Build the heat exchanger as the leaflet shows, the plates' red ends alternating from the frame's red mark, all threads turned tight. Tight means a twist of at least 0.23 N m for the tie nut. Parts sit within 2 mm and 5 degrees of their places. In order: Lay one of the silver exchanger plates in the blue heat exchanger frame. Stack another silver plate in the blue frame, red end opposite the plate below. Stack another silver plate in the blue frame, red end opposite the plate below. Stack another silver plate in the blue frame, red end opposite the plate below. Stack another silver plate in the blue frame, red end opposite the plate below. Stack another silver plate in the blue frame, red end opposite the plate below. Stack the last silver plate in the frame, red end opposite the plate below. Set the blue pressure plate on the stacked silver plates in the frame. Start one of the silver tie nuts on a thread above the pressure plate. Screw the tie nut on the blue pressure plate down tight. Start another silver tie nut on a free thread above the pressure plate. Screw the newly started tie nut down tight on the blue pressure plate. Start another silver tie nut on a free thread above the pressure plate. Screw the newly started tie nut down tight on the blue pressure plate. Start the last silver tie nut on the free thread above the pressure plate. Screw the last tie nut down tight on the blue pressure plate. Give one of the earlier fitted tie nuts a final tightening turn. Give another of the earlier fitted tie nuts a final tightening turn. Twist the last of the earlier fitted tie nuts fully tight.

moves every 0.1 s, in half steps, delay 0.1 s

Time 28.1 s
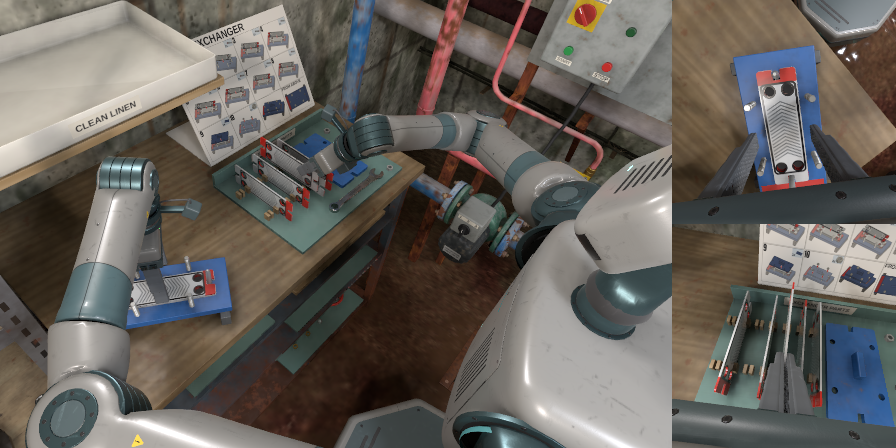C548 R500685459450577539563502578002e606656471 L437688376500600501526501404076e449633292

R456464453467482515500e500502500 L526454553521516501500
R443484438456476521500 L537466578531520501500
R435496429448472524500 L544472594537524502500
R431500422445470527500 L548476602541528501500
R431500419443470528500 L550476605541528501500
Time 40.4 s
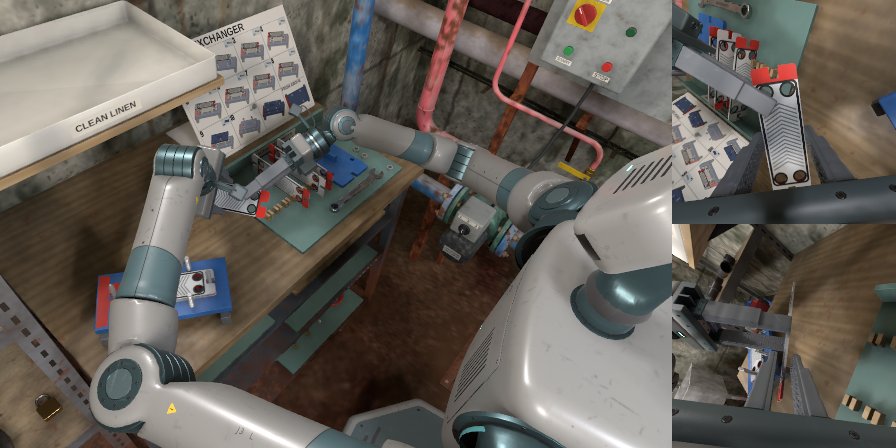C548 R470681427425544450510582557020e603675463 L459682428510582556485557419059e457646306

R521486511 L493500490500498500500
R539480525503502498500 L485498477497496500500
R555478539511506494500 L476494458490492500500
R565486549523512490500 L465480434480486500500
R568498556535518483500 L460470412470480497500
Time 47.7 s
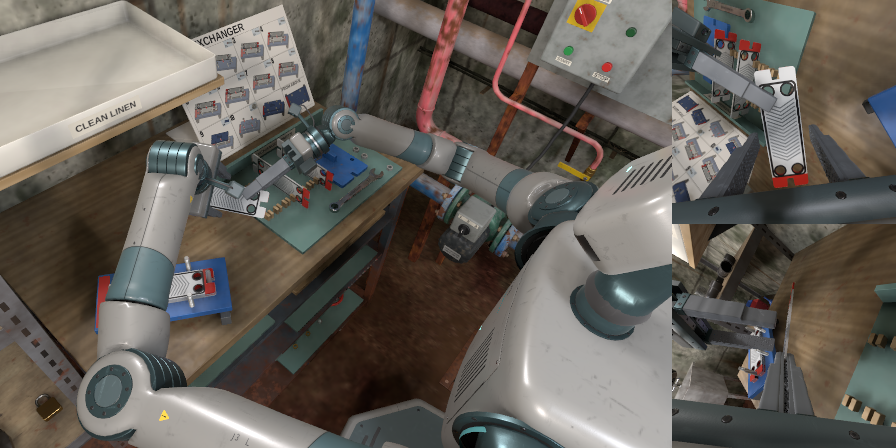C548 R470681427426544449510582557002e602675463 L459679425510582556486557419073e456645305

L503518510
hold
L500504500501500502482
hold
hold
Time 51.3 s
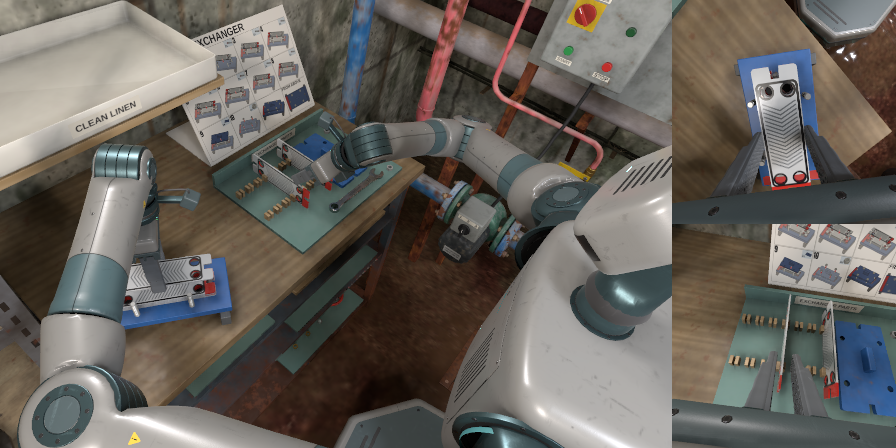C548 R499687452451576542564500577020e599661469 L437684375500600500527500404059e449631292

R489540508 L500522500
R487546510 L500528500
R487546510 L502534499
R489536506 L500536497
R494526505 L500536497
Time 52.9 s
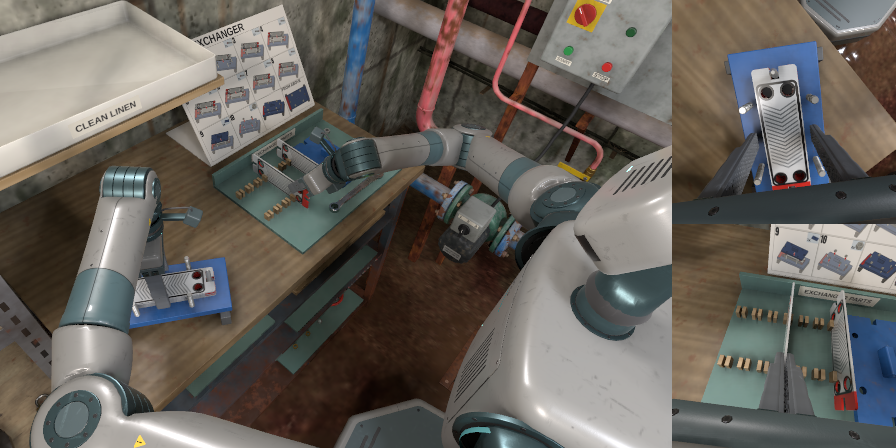C548 R496698455450577541564500577002e602665468 L437695375500600500527499404076e450636292

hold
R500496497 L500496497
R500486497 L500490497
R500472497 L500480497
R500446497 L500466497
R500428497 L502452499503500500500
R497418492497498502500 L506446508506502501500
R489422486491494504500 L512446519510506500500
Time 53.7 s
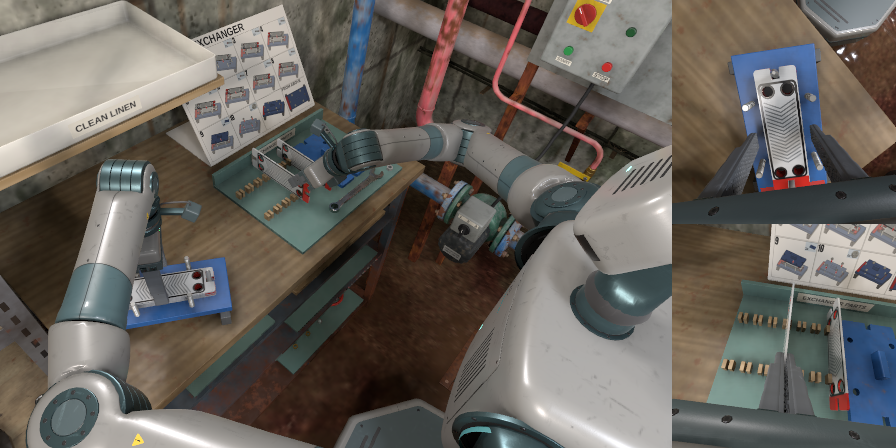C548 R496690455450577541564500577002e599661469 L437690376500600500527500404076e449633292

R477440473477488510500 L522454541517512499500
R464464460467482515500 L531464564526518501500
R453484448454476522500e528516497 L539472584532522503500
R445496438449472526500 L544476594537526502500
R441498436443470528500 L548476599540526502500e510532523
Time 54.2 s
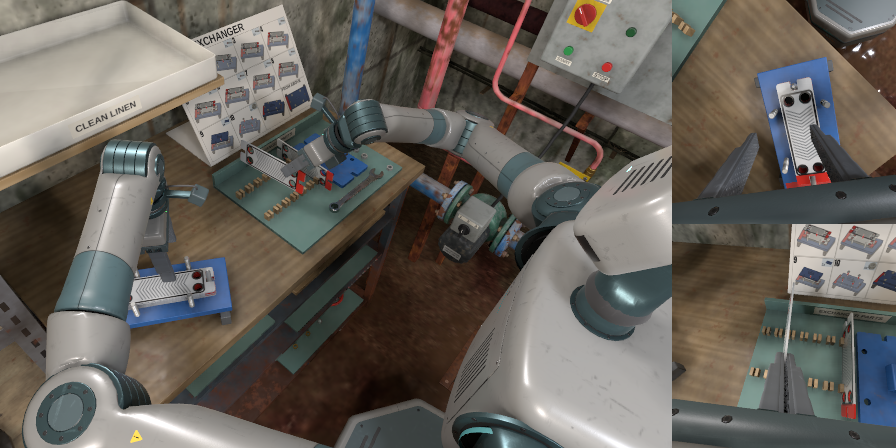C548 R489681448440578518554522581002e601660470 L442682387500599516516515403076e450632294

R442498434443470528500 L549478601540528502500
R442498434442470529500 L549478601540526502500
R442496434442470529500 L548476599541526501500
R444496437443472528500 L547476595538526501500
R449494443448474527500 L545476589537524502500
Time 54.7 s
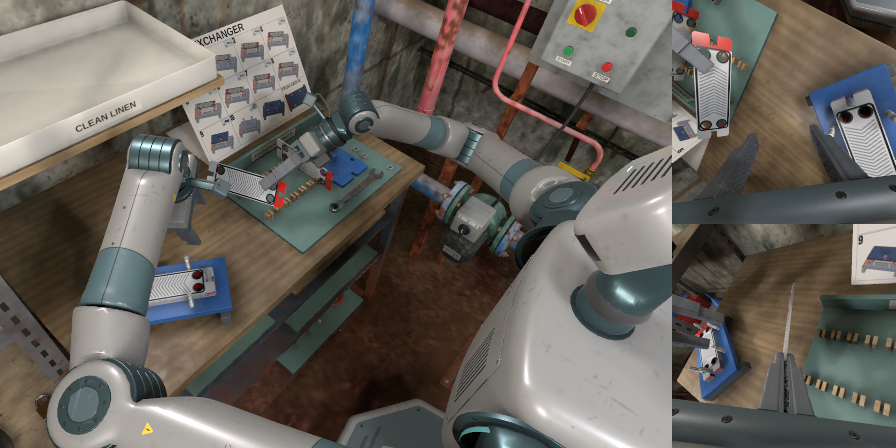C548 R477681434428564473528563573002e605668466 L452677409505591542497542409076e452639299

R460494455459480522500 L537480572531520501500
R473492468469486516500 L529484551524514502500
R484494479483492511500 L517488529
L510494513507504500500
hold
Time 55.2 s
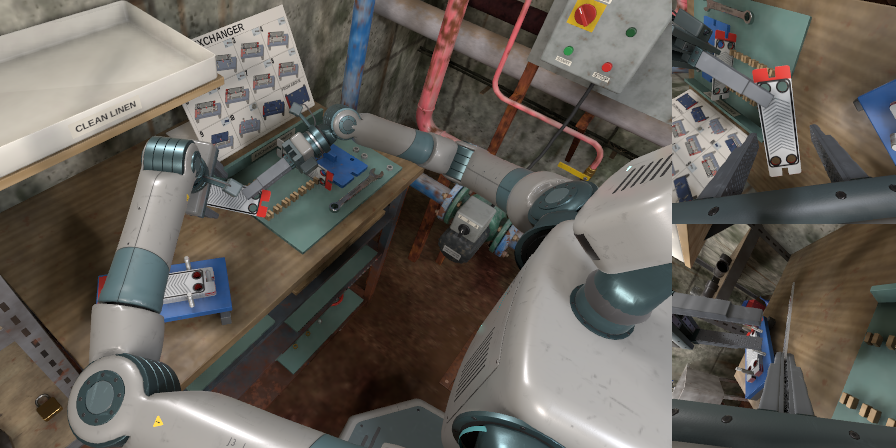C548 R470681427425545451511581557002e602676462 L458674422509582556487557419076e454642302

hold
hold
L502504499500500500497
L502510503500500500497
L503518510
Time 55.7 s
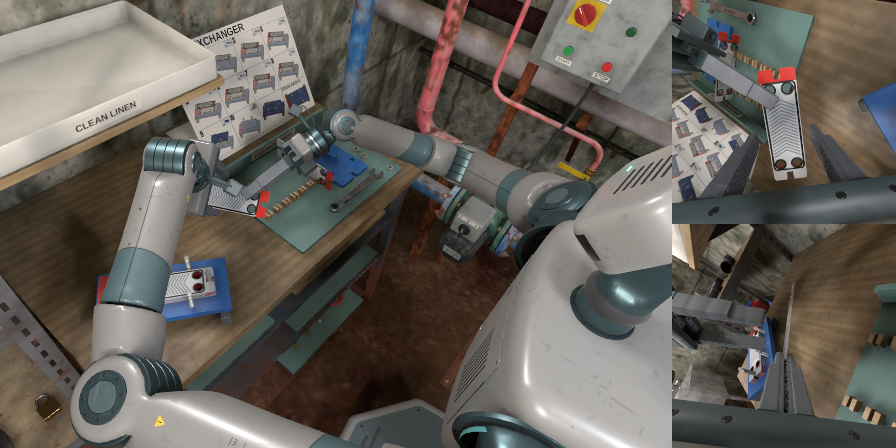C548 R470681427425544450510582557002e602676462 L458675422510582557486558419073e454643302

L505526516501502502500
L506530521
L506530521
L505524516
L503516510
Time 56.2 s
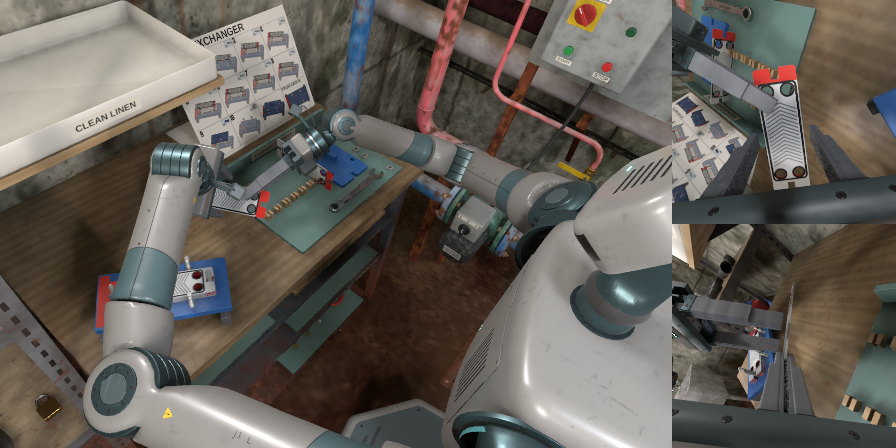C548 R470681427425544450510582557002e602676462 L459681427510582557485558420073e456646306

L502508503
L502502499500500500482
hold
hold
R500496497500500500500
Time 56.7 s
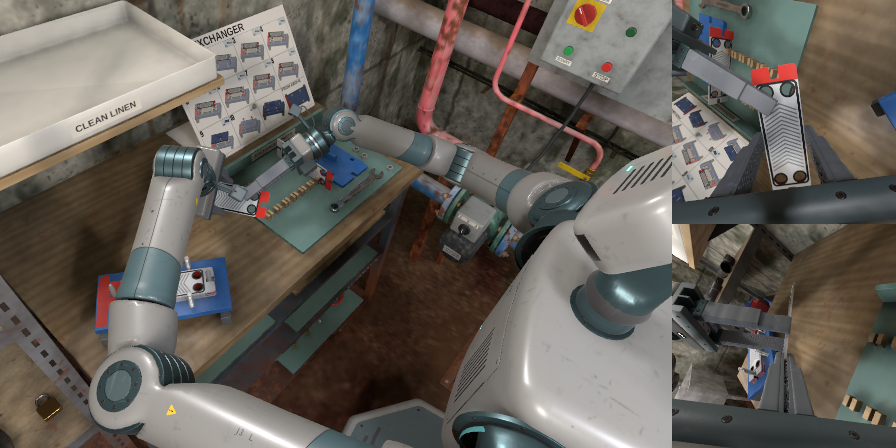C548 R470681427425544450510582557002e602676462 L459682427510582557485558420059e457646306

R500496497500500500518
L500498497500500500494
R503498498
L502496499
R504498499
R511492504 L499498496
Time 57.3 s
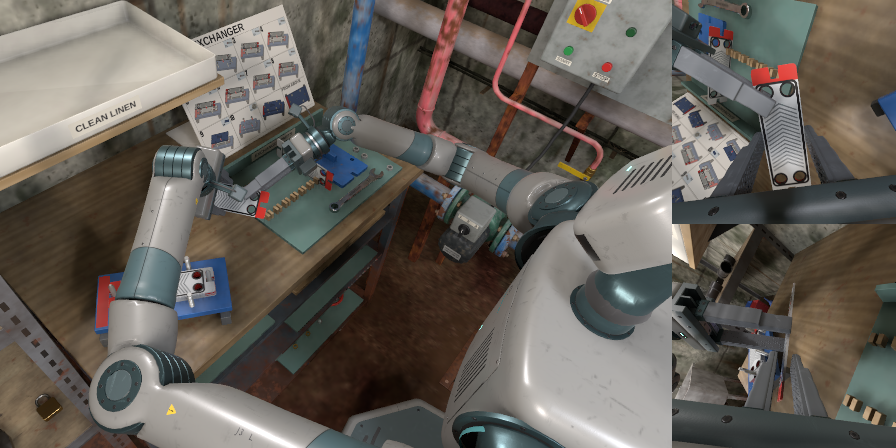C548 R470681427425544450510582556020e602676462 L459682428510582557485558420059e457646306

R521486511 L493500490
R539480525506502498500 L483498475496496501500
R556478540511504494500 L474494459490492500500
R570486555523512490500 L466480435480486500500
R575500566535518483500 L460470412470480497500
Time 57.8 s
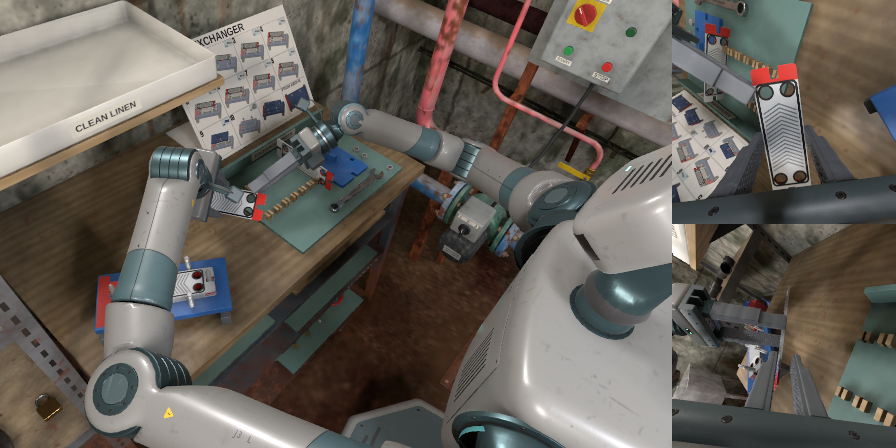C548 R477678432425547453513579559020e610670466 L456682424509584554488555417059e455644303

R577512572546524478500 L457470394463474498500
R578520576552528476500 L452476381458470497500
R578522579555530473500 L451490374456470498500
R579522581558532474500 L449502368453468498500
R580518582558532474500 L451510366453470498500
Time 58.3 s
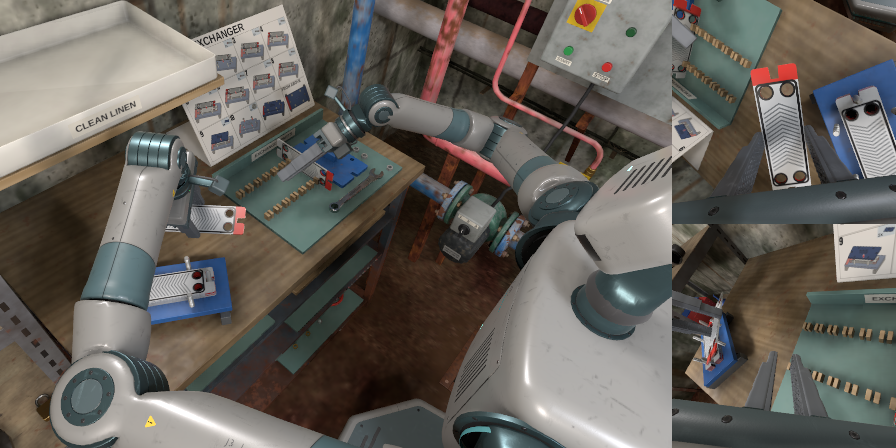C548 R493682448429569486536552578020e622657471 L447678401502595531505531405059e451633297

R583516583558532474500 L452512371456470498500e491478479
R581514579555530473500 L458516386462474499500e494492479
R577512575552528476500 L467520407469478499500
R561508559543524480500 L480520437479486499500
R546504543532518486500 L491518464487492500500
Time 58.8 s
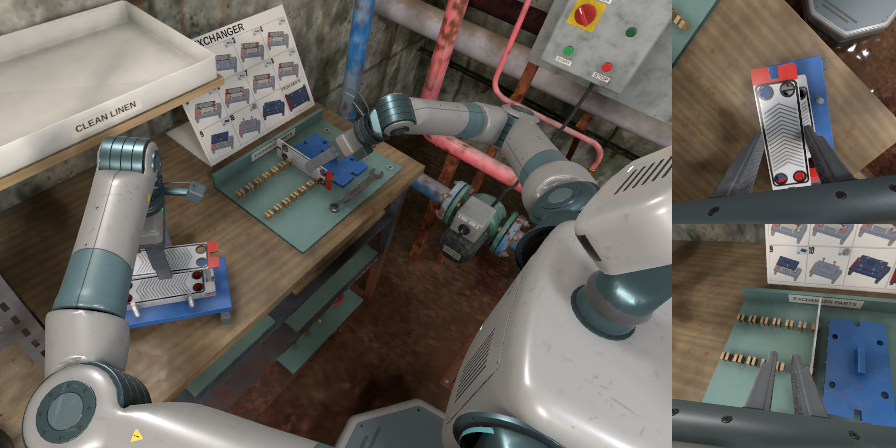C548 R509685465444578530559512580020e625652472 L438682378500600504524504403059e449631292

R528502524518510491500
R514500509 L500504493
hold
hold
hold
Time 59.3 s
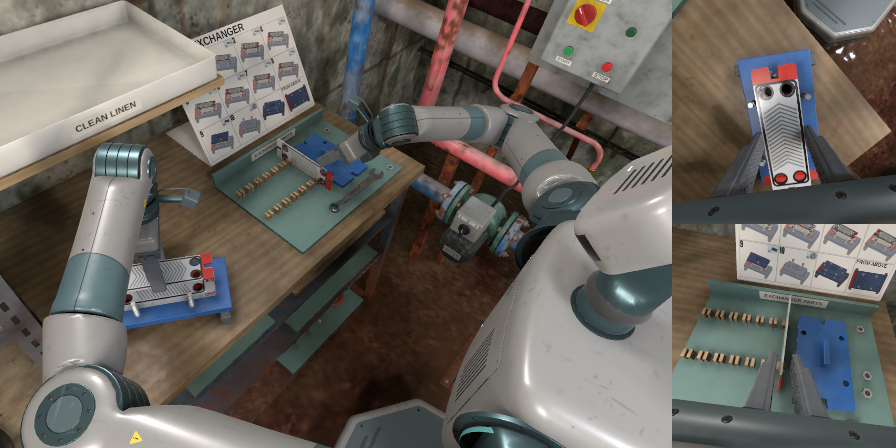C548 R514686469450576541564500577020e625652472 L437684375500600500526500404059e449631292

R497506500 L500502497
R496514501 L500506497
R492528503 L500512497
R489538506 L499520498
R487546510 L500526497
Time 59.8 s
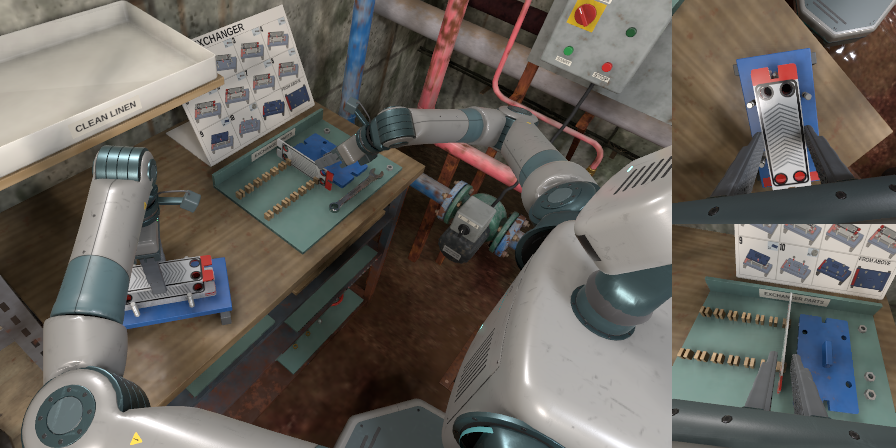C548 R513690470450576541564500577020e624654471 L437686375500600500526500404059e449632292

R487546510 L500532497
R490538507 L500534497
R492526503 L500532497
R496512501 L500526497
L500518497
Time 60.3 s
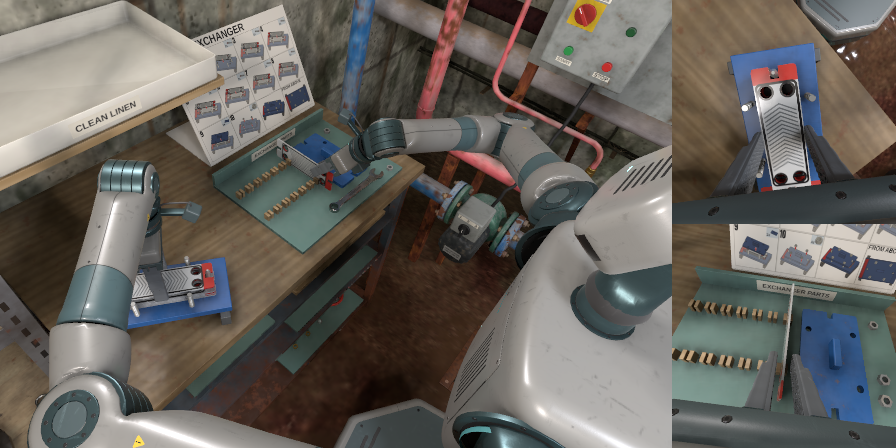C548 R510698472450576541564500577020e624657470 L437693375500600500526500404059e450636292

L500510497
L502504499
hold
hold
hold
R502498499500500500480 L500498497502500499517
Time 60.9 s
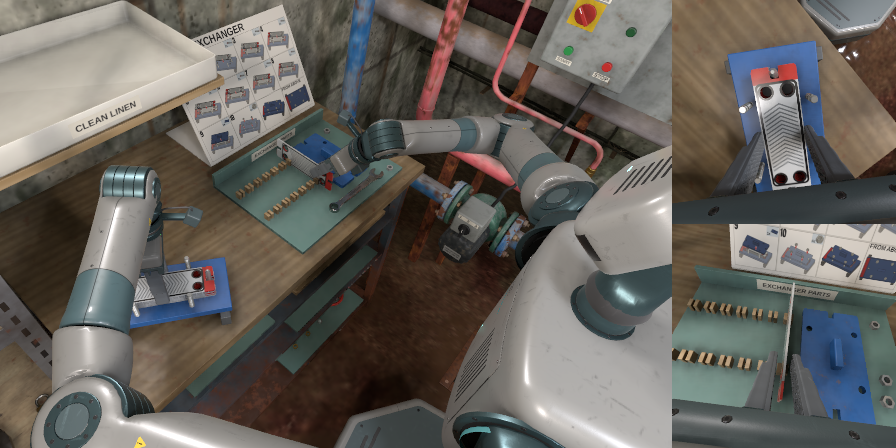C548 R510698472450576541564500577020e624657470 L437695375500600500526500404059e450637292

hold
hold
hold
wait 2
R500496497 L502494496
R500492497 L503486498
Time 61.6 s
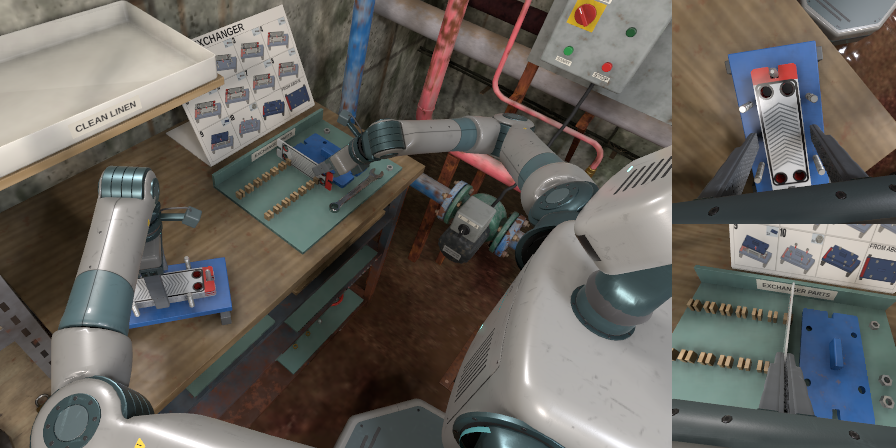C548 R510698472450576541564500577002e624657470 L437695375500600500526500404076e450637291

R500484497 L502476499
R500470497 L502458499500498500500
R500458497 L503446500499494498500
R500448497 L508444507499484496500
R500444497 L514452515500470490500
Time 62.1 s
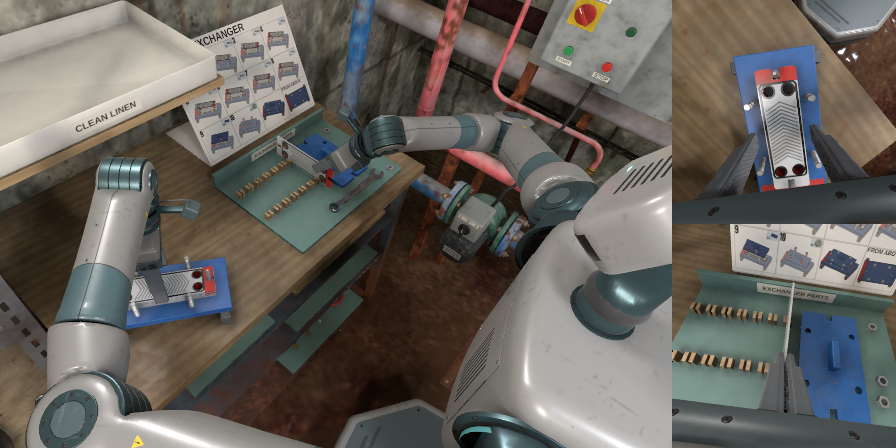C548 R510694472451577541564500577002e623655471 L437688376501600500528500404076e449633292

R500442497 L521468524499454486500e507472532
R500444497 L526480531498442481500e509478536
R497448492498500501500 L528486537499436478500e511482537
R491456484495498504500 L529488538499434478500e512496536
R479468469489496508500 L529488538499434478500e513506533
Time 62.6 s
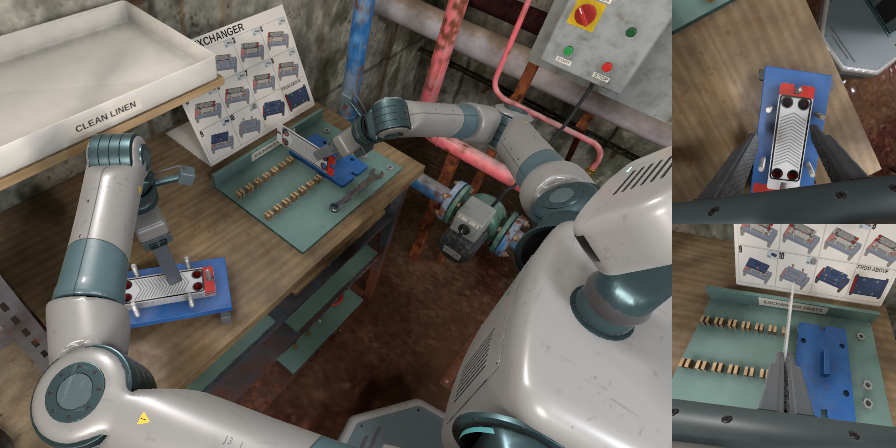C548 R510683471450577540564501577002e620652472 L441682382513599501560494420076e451628299

R470482455481494512500e482516496 L530488540499434478500
R461492442475494517500 L529490541497432477500
R456498436472492519500 L529490541497432477500
R455500434472492519500 L529490541500432477500
R453500432470490520500 L526488541500432477500
